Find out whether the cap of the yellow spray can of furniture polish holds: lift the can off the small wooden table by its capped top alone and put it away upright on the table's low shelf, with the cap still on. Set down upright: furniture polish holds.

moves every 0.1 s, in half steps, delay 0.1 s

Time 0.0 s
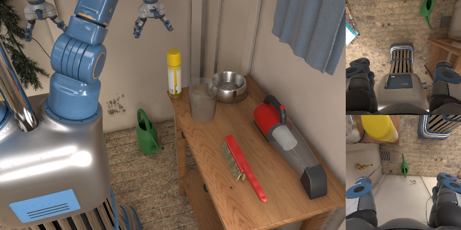C542 R478636538500600500404500473115t500428616i515570617m485570617e470540473 L379625516500600500596500527115t500572616i515429617m485429617e355534452

hold
R498494493496494499500t500505500i500494500m500494500
R495488483488484496500t500511500i500488500m500488500
R493484474479472491500t500511500i500489500m500489500
R491482470470464487500t500510499i500490499m500490499
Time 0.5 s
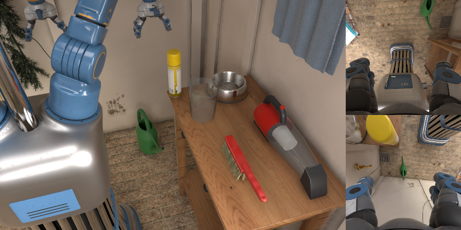C542 R477634535504600492408500462100t500437617i515560618m485560618e469540473 L379625516500600500596500527115t500572616i515429617m485429617e355534452

R493488469464460482500t500503500i500499500m500499500
R497494472463458476500t500511501i500492501m500492501
R498502476462458470500t500503500i500497500m500497500
R502508481462460468500t500506500i500495500m500495500
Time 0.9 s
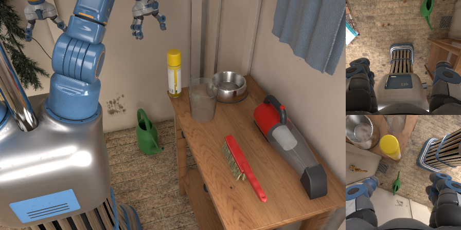C542 R476632529527591469424501435086t500446617i515554618m485554618e463542479 L379625516500600500596500527115t500572616i515429617m485429617e355534452

R505516487463460463500t500515499i500488499m500488499
R509524489465462460500t500501500i500499500m500499500
R511528493471464459500t500495499i500503499m500503499
R511528496475468460500
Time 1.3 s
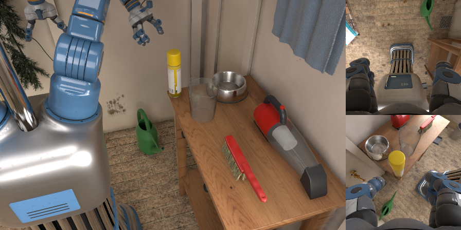C542 R478637527561569461446500416077t500450617i515550618m485550618e454550489 L379625516500600500596500527115t500572616i515429617m485429617e355534452

R510526497480474464500
R510524500485480470500i500502500m500502500
R506516502492486481500
R503506500496494492500
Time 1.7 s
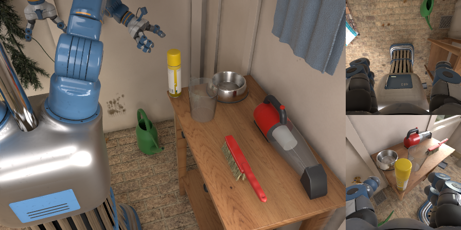C542 R480642527580549465460500408086t500445616i515554617m485554617e447557496 L379625516500600500596500527115t500572616i515429617m485429617e355534452

hold
hold
R502502497
R517518491
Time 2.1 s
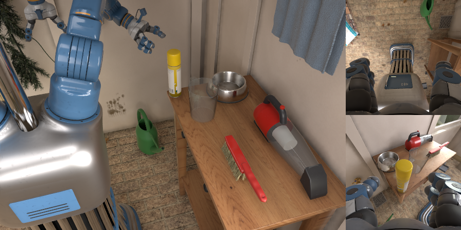C542 R480643527580548465460500408086t500445616i515554617m485554617e447557496 L379625516500600500596500527115t500572616i515429617m485429617e355534452

R535534481t500503500i500497500m500497500
R547542476t500505500i500495500m500495500 L501498498
R554542473t500505500
R551536477t500502500i500499500m500499500
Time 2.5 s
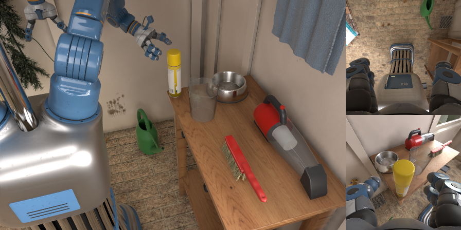C542 R490651522580548465460500408079t500448616i515550617m485550617e451561497 L379625516500600500596500527115t500572616i515429617m485429617e355534452

R543528480t500505500i500496500m500496500
R530518485t500505500i500495500m500495500
R517510491t500507500i500493500m500493500
R508504496t500511500i500489500m500489500
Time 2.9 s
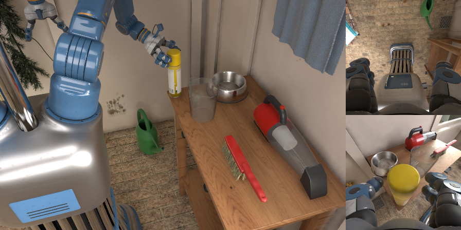C542 R497656519580548465460500408070t500453616i515546617m485546617e454563498 L379625516500600500596500527115t500572616i515429617m485429617e355534452

R504502498t500512500i500488500m500488500
Rt500511500i500488500m500488500
R501500498t500502500i500498500m500498500
Rt500505499i500497499m500497499
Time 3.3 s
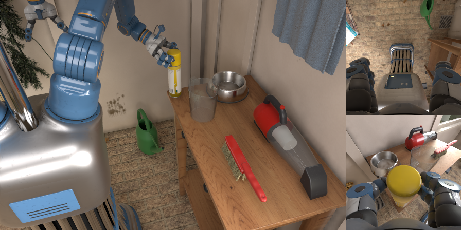C542 R497656519580548465460500408052t500462616i515537618m485537618e454563498 L379625516500600500596500527115t500572616i515429617m485429617e355534452

R501496498t500510497i500494498m500493498
R501490498t500512496i500491497m500491497
R501480498t500513496i500489497m500489497
R498462499m501489497
R498450499
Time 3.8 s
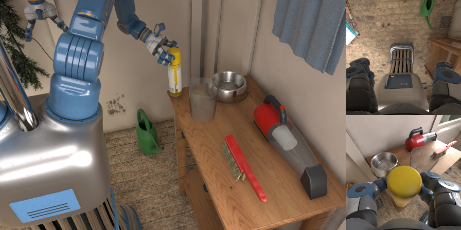C542 R497652519580549465460500408050t500464615i515536617m484537617e454560496 L379625516500600500596500527115t500572616i515429617m485429617e355534452

R498464499
hold
R500496500
hold
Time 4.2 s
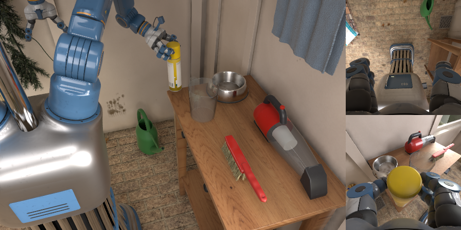C542 R497647519580549465460500408050t500464616i515536617m484536617e455557494 L379625516500600500596500527115t500572616i515429617m485429617e355534452

hold
hold
hold
hold
hold
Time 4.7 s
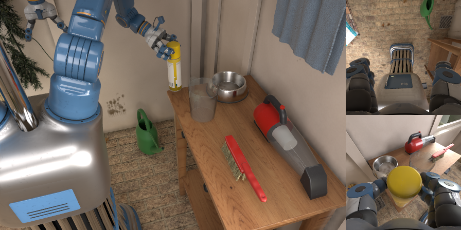C542 R497647519580549465460500408050t500464616i515536617m484536617e455557494 L379625516500600500596500527115t500572616i515429617m485429617e355534452

R474496487500494500500
R446498475500490500500
R424510461501486498500
R417526453500482500500
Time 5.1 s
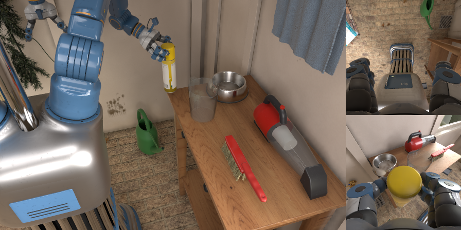C542 R487648514583548471467500406050t500464616i515536617m484536617e450554493 L379625516500600500596500527115t500572616i515429617m485429617e355534452

R435552449500480500500
R458578450500482500500
R479592453500482500500
R489598456500480500500
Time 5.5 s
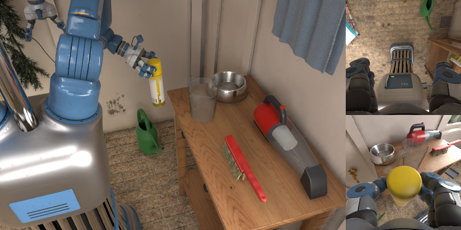C542 R477664503586548484481500402050t500464616i515536617m484536617e441562499 L379625516500600500596500527115t500572616i515429617m485429617e355534452

R495598458500480500500
R498598460500482500500e476598534
R499600459499482502500
R501600460499480502500
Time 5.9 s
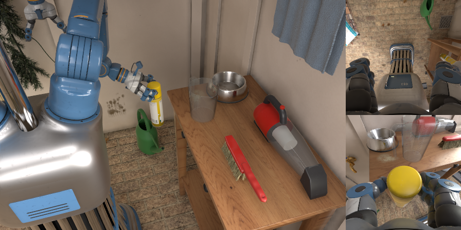C542 R476686494588548496496500400050t500464616i515536617m484536617e435584507 L379625516500600500596500527115t500572616i515429617m485429617e355534452

R501600460500480500500
R501600460500480500500
R502600461500480500500
R504596462502482501500e487614485
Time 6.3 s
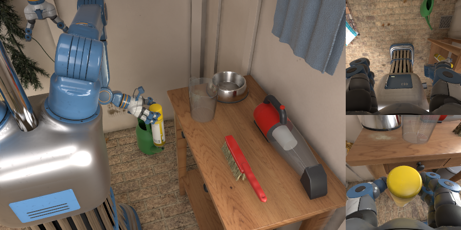C542 R477709486587548510511500401050t500464616i515536617m484536617e428611507 L379625516500600500596500527115t500572616i515429617m485429617e355534452

R503582467500484503500i502490498m502490498e493598479
R500562474499486502500e493574479
R498532486e494538488
R499508494
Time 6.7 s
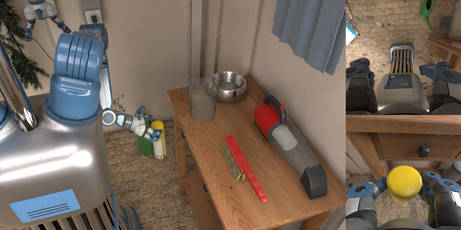C542 R477723480586548518520500402050t500464616i516536617m485537617e426627504 L379625516500600500596500527115t500572616i515429617m485429617e355534452

hold
hold
R500498500
R500502500 L498504499
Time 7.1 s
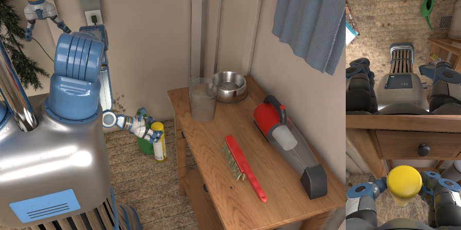C542 R477723480586548518520500402050t500464616i516536617m485537617e426627504 L379625516500600500596500527115t500572616i515429617m485429617e355534452

R500512500e500514500 L498514499e500514500
R500522500e499526502 L500526500e500528500
R500532500e499534502 L501534498e498538499
R500540500e500542500 L501540498e500540500
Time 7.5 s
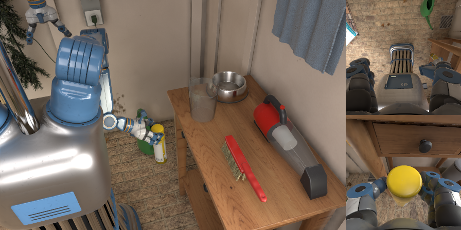C542 R477728480586548518520500402050t500464615i516536617m485537617e426632504 L379630516500600500596500527115t500572616i515429617m485429617e355540452

R498550499e500550497 L498550499e502544504
R498548499i499490497m501489497e500548497 L500550500e502544504
R500542500e500542500 L500542500e500542500
R500540500e500542500 L501540498e500542500
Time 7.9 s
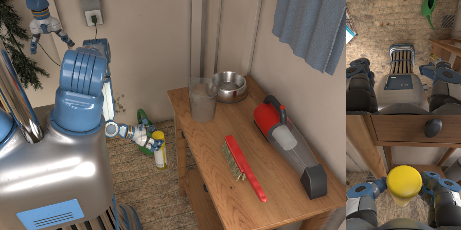C542 R477739480586548518520500402050t500464616i515536617m485537617e426643503 L379641516500600500596500527115t500572616i515429617m485429617e355549453

R498540499e500542500 L500542497e500542500
R498538499e500540500 L498540499e500540500
R501538498e500540500 L500538500e500540500
R500536500e500540500 L500538500e500540500
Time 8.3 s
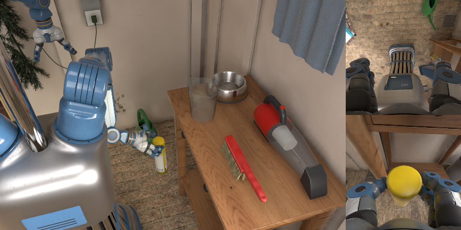C542 R477748480586548518520500402050t500464616i515536617m485537617e426652503 L379650516500600500596500527115t500572616i515429617m485429617e355558453

R500538500e500540500 L501540498e500540500
R500538500e500538500 L500538500e500540500
R498538499e498540499 L498538499e500540500
R498538499e498540499 L498540499e500540500
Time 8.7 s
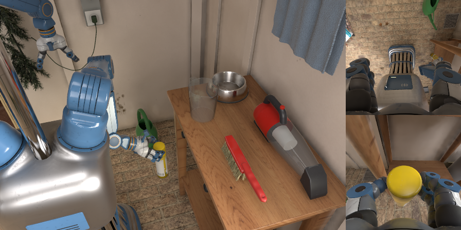C542 R477757480586548518520500402050t500464616i515536617m485536617e426660503 L379659516500600500596500527115t500572616i515429617m485429617e355567453

R498538499e500540500 L501540498e500540500
R500536500e500538500 L501538498e500540500
R500536500e500538500 L500538500e500540500
R500536500i501491498e500538500 L500536500e500540500
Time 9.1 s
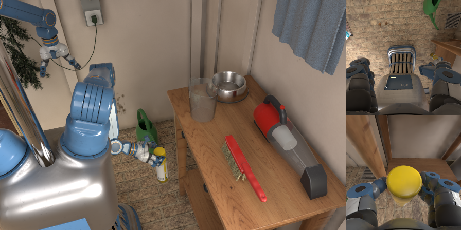C542 R477766480586548518520500402050t500464616i515536617m485536617e426669503 L379668516500600500596500527115t500572616i515429617m485429617e355576453

R500538500e500540500 L498538499e500540500
R500538500e500540500 L498538499e500540500
R500534500e499536502 L501534498e500538497
R500524497e499528504 L501524498e498534496
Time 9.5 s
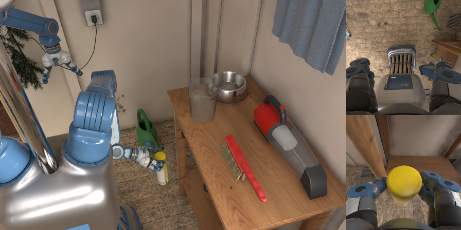C542 R477774480586548518520499402050t500464616i515536617m485537617e426678503 L379676516500600500596500527115t500572616i515429617m485429617e355584453

R498510499 L500512500e498520496
R500502500
hold
hold
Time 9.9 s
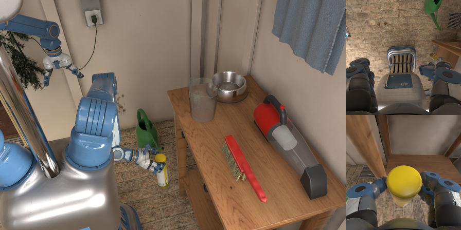C542 R477776480586548518520500402050t500464616i516536617m485537617e426679504 L379677516500600500596500527115t500572616i515429617m485429617e355587452

hold
hold
R522510492
R547522486500502500500
